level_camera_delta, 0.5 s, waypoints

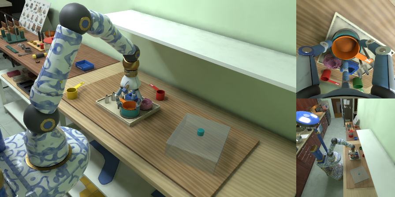R -44 639 993, 1 100 0, -73 1 68, 78, tips 0 -47 147, 41 23 147, -41 23 147. Base. Camera 1585, 3 52 85, 100 -6 0

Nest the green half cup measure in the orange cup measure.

R499482510502502499510t500495500i504503500m496503500
